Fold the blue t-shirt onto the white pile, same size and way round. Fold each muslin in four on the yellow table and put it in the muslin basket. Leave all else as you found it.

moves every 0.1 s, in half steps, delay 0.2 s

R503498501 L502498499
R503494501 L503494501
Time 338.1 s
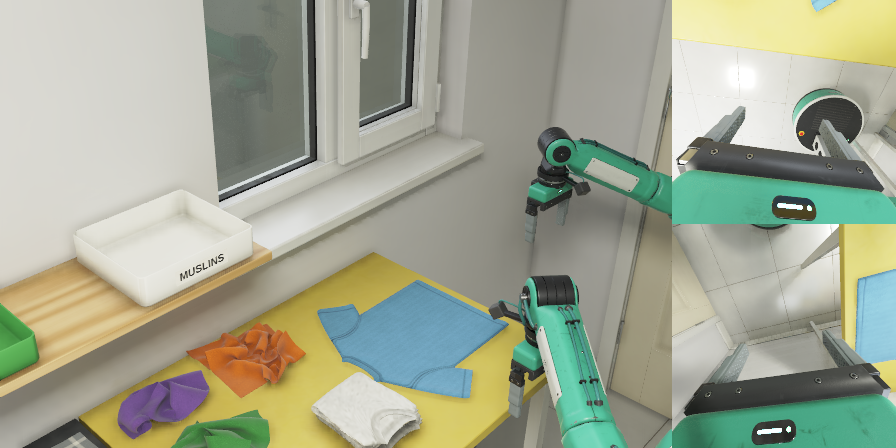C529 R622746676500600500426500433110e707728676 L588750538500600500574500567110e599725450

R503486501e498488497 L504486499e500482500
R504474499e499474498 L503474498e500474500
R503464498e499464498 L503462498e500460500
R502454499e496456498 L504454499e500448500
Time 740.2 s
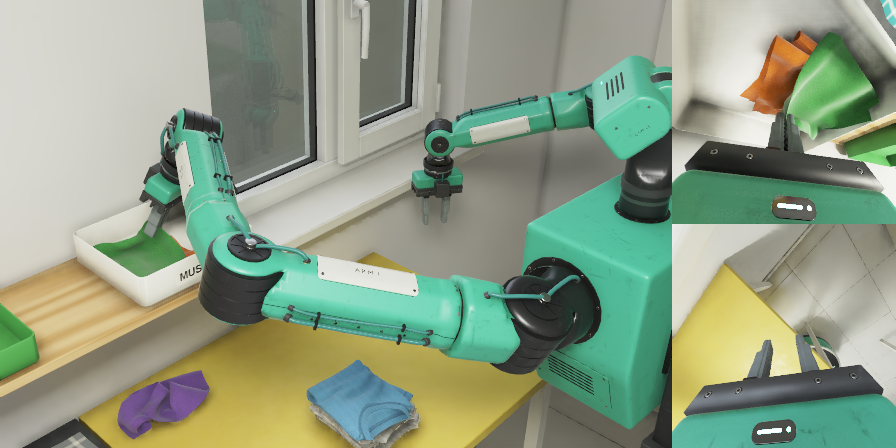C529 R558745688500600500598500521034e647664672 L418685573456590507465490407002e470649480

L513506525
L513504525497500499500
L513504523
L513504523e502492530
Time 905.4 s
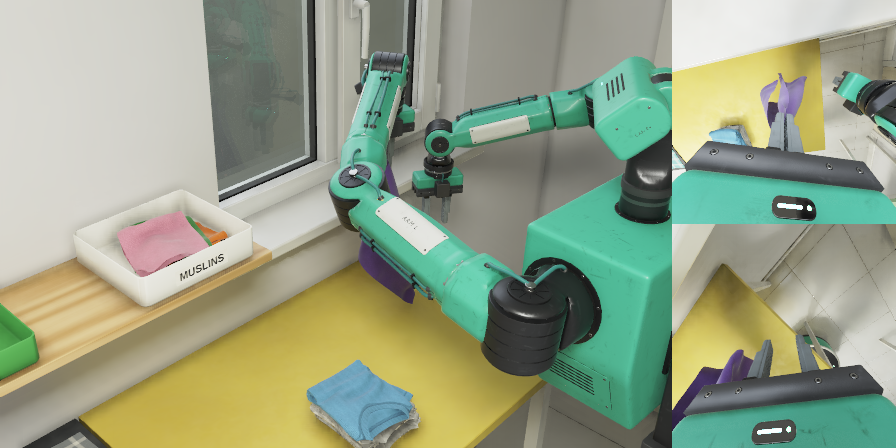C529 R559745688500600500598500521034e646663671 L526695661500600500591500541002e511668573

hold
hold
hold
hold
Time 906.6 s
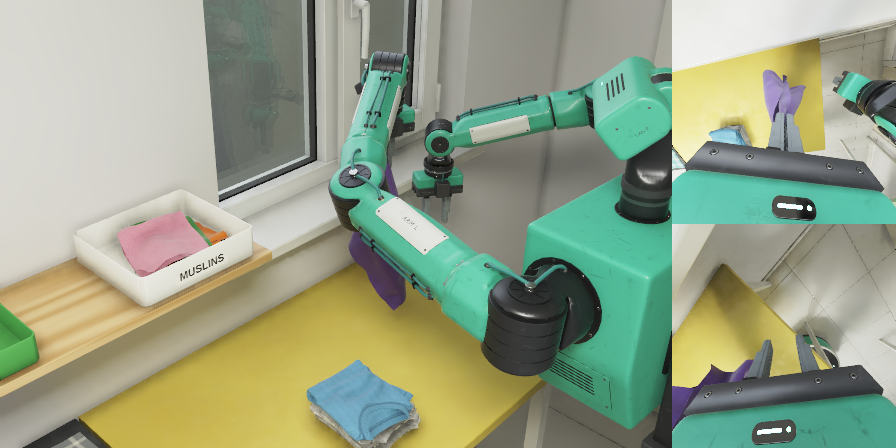C529 R559745688500600500598500521034e646663671 L526695661500600500591500541002e511668573

hold
hold
hold
hold
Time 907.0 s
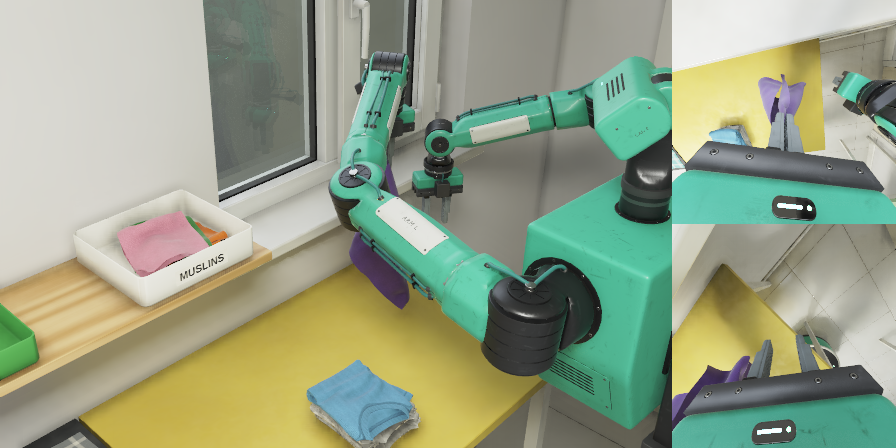C529 R559745688500600500598500521034e646663671 L526695661500600500591500541002e511668573

hold
hold
hold
hold
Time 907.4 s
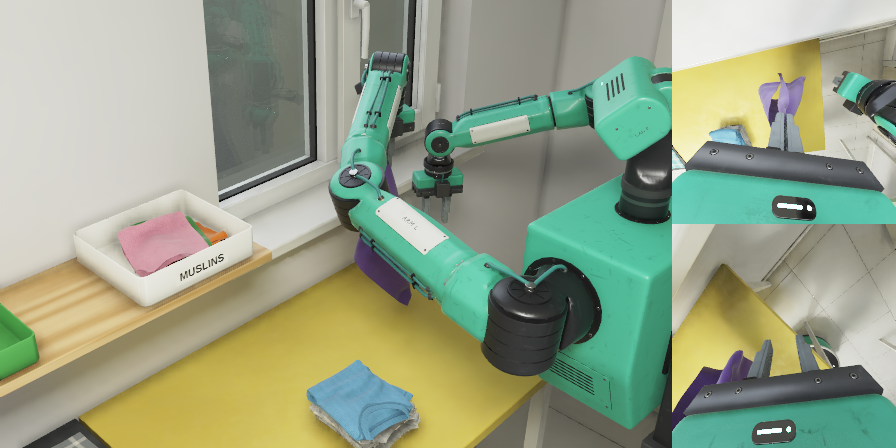C529 R559745688500600500598500521034e646663671 L526695661500600500591500541002e511668573

hold
hold
hold
hold
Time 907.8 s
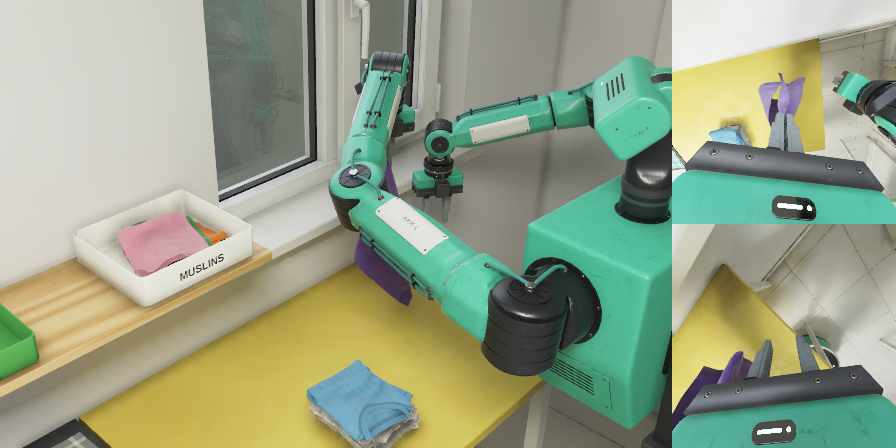C529 R559745688500600500598500521034e646663671 L526695661500600500591500541002e511668573

hold
hold
hold
hold
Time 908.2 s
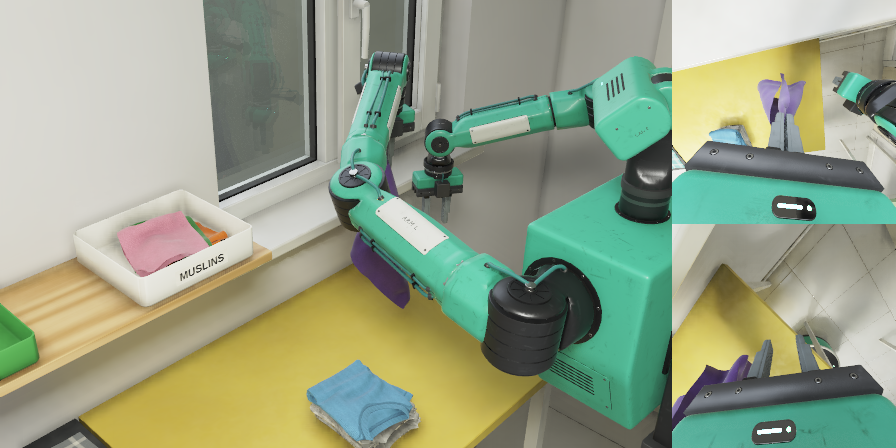C529 R559745688500600500598500521034e646663671 L526695661500600500591500541002e511668573

hold
hold
hold
hold
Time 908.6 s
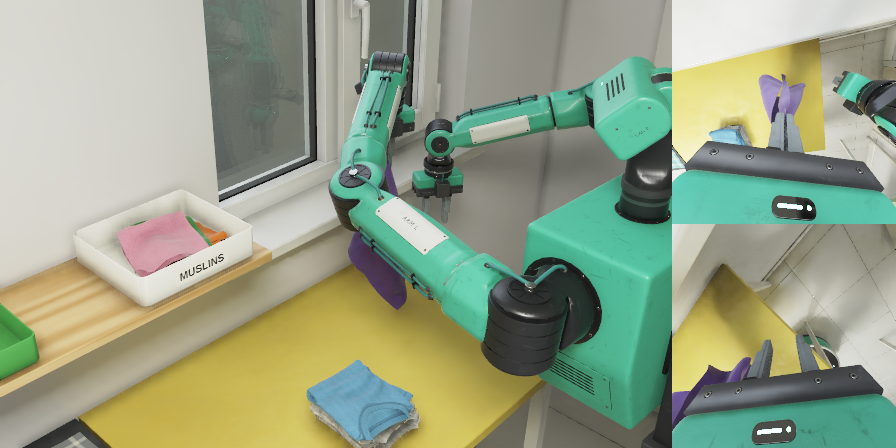C529 R559745688500600500598500521034e646663671 L526695661500600500591500541002e511668573

hold
hold
hold
hold
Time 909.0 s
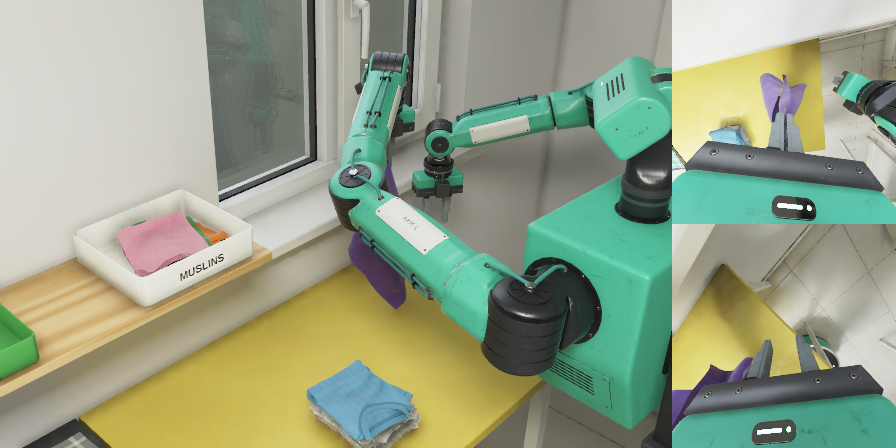C529 R559745688500600500598500521034e646663671 L526695661500600500591500541002e511668573

hold
hold
hold
hold
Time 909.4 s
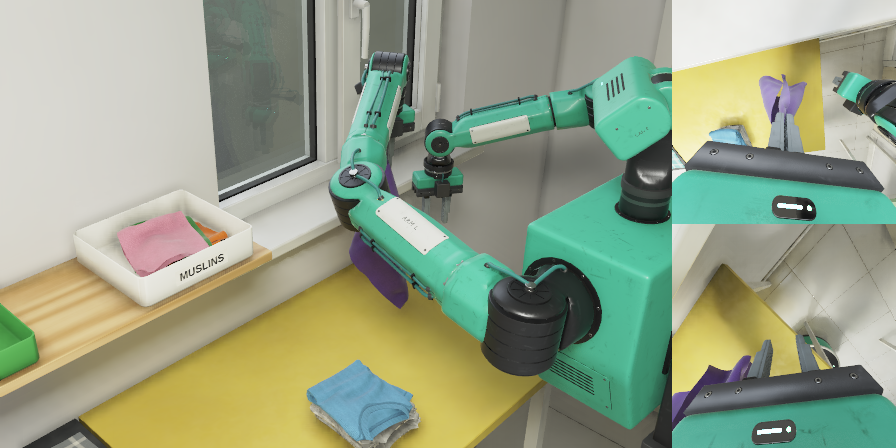C529 R559745688500600500598500521034e646663671 L526695661500600500591500541002e511668573

hold
hold
hold
hold
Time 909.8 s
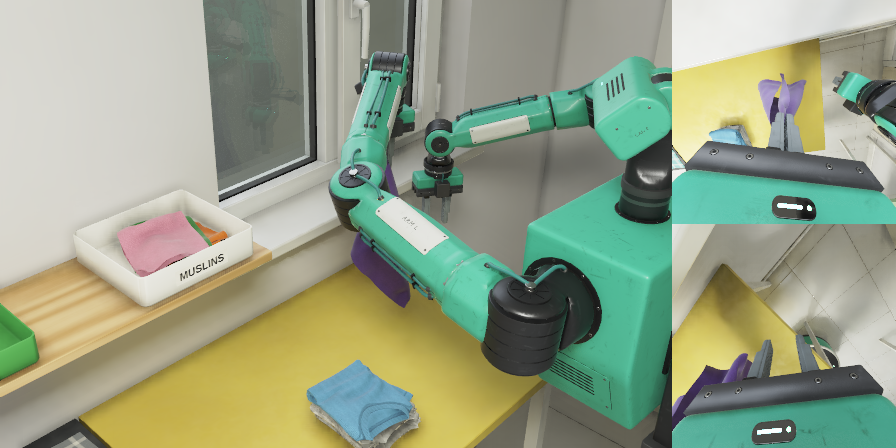C529 R559745688500600500598500521034e646663671 L526695661500600500591500541002e511668573

hold
hold
hold
hold
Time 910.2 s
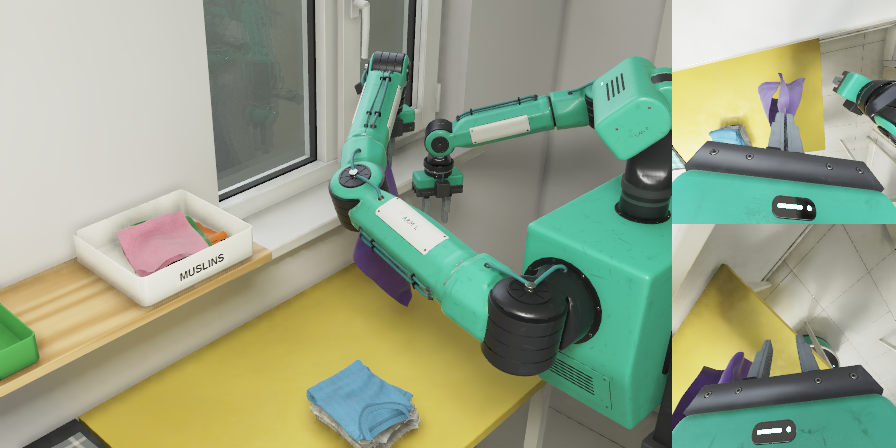C529 R559745688500600500598500521034e646663671 L526695661500600500591500541002e511668573

L502510496
L504522495
L505528494
L504530492
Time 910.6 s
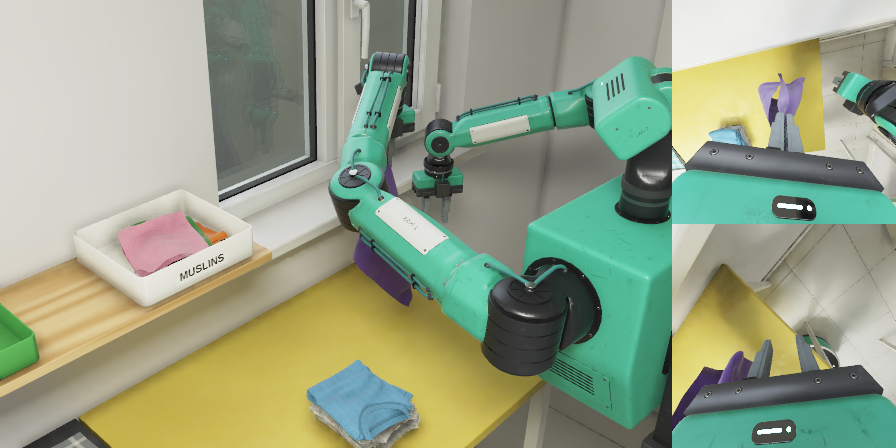C529 R559745688500600500598500521034e646663671 L526696661500600500591500541002e511668573

L506532491
L508532490
L508536490
L506538488503500501500
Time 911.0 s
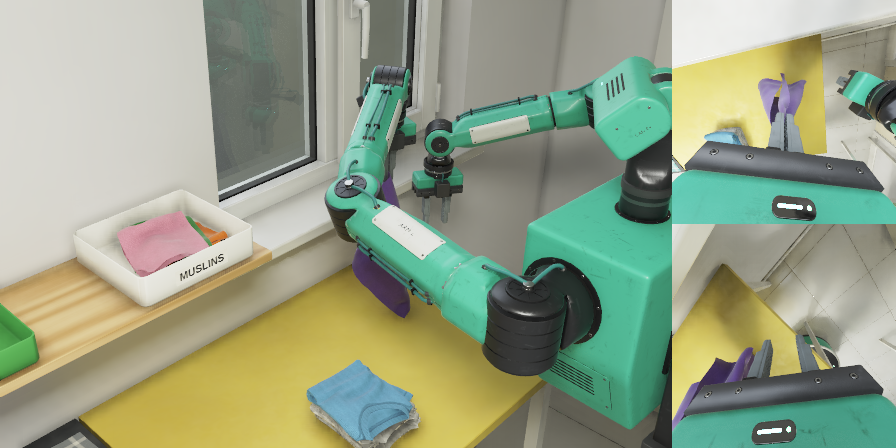C529 R559745688500600500598500521034e646663671 L527703660500600500591500541002e510673572

L509538484
L509540482504502502500
L510540479504502502500e482530481
L512542475506500501500e478528479
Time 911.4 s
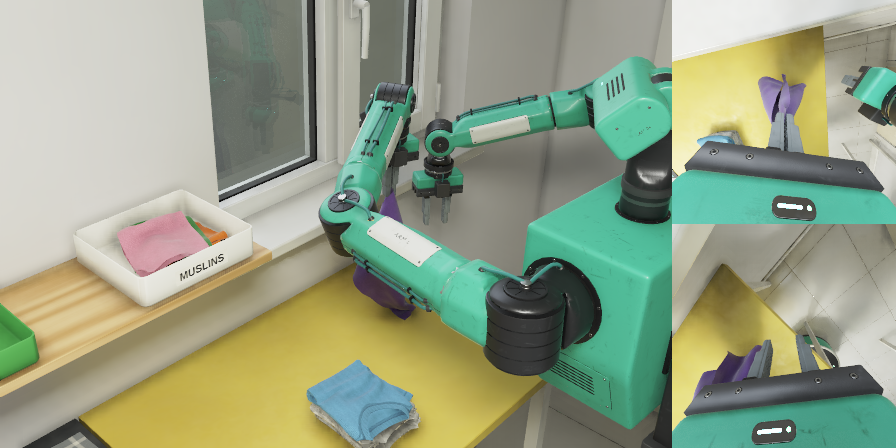C529 R559745688500600500598500521034e646663671 L529712658499600501591500541002e507680570

L512542472506500501500
L511544470504500502500
L513544469504500502500
L515542468506500501500
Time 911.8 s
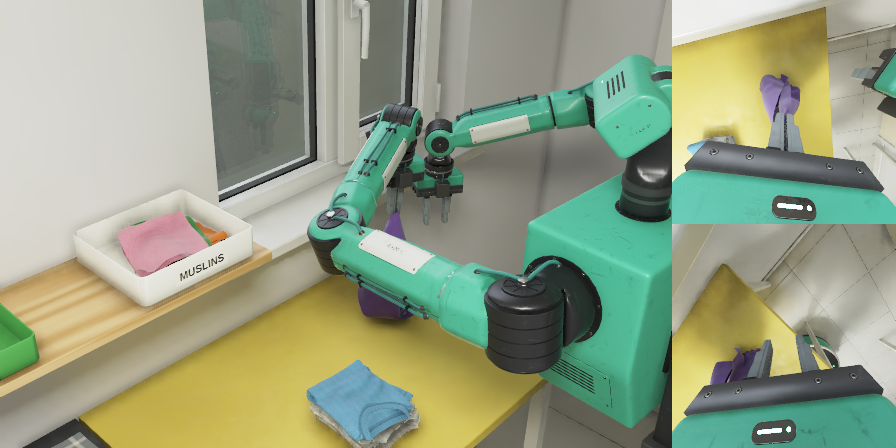C529 R559745688500600500598500521034e646662671 L531721654498600505591500541002e502686565

L513542467506500501500
L513544467506500501500
L513544467504500502500
L515544465504500502500
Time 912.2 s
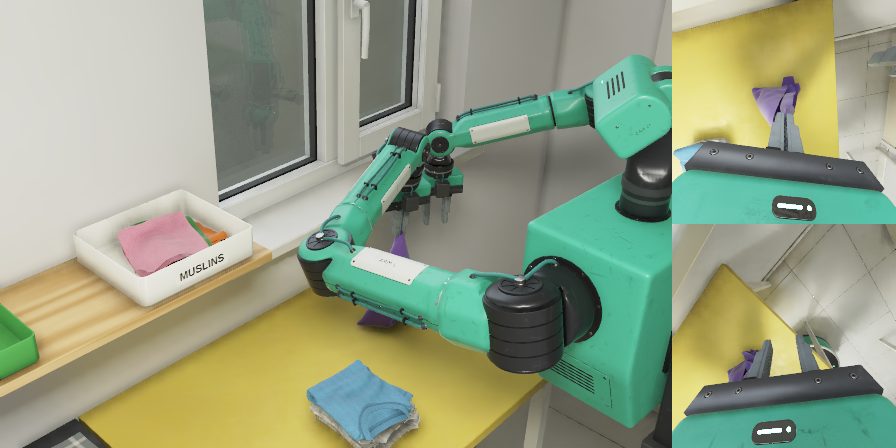C529 R559745688500600500598500521034e646662672 L534731647496600509591500541002e497694560

L515542465
L514542464503502501500
L513542462504502502500e486526473
L516540463506500501500e487522475
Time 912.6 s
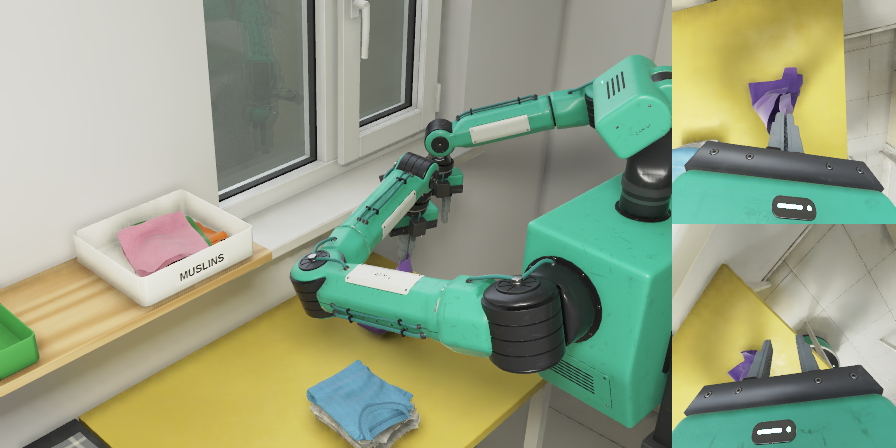C529 R559745688500600500598500521034e646662672 L537741641494599512591500541002e495702554

L517540461506500501500
L516538460504500502500
L514538461504500502500
L516536463
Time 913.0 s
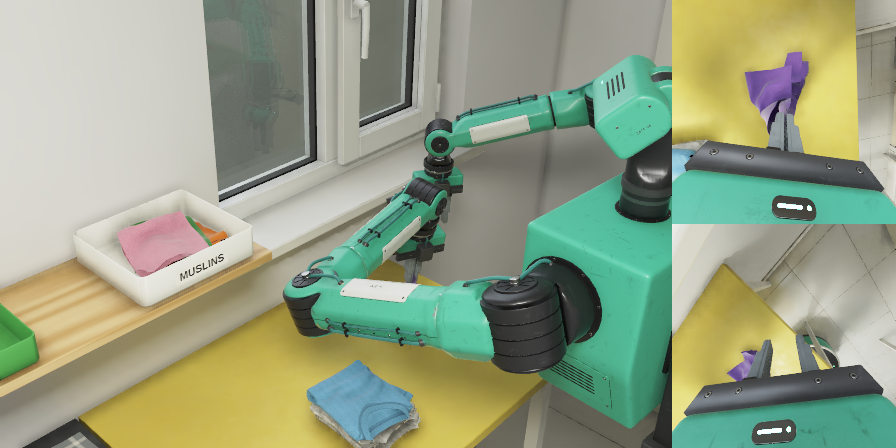C529 R559745688500600500598500521034e646663671 L540751633493599516591500541002e492707548

L516536460503500501500
L516532463504500502500
L516532463504500502500
L516530463503500501500
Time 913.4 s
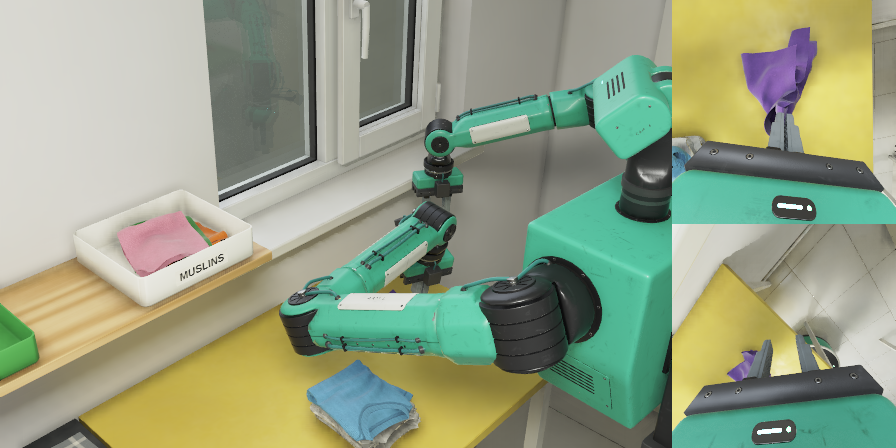C529 R559745688500600500598500521034e646663671 L543759625492598518591500541002e490713543

L516528463503500501500
L515526465504500502500
L515526465
L515522465503500501500
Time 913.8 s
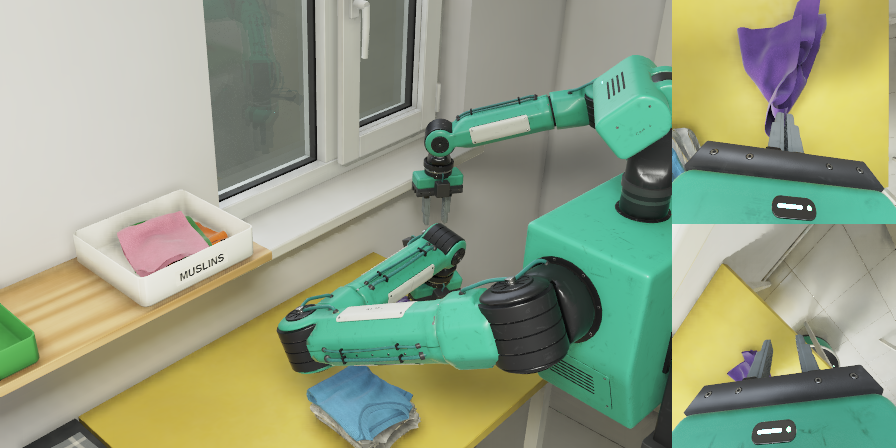C529 R559745688500600500598500521034e646663671 L547766617490597521591500541002e490718537

L513522467503500501500
L515520468503500501500e496510483
L513518469503500501500
L511516473
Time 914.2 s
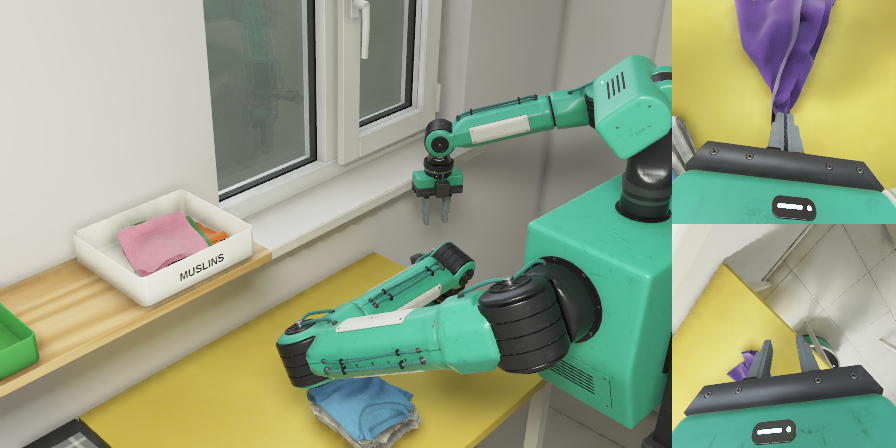C529 R559745688500600500598500521034e646663671 L550772610489597523591500541002e489723533

L512514475503502501500
L510510479
L504506485
hold
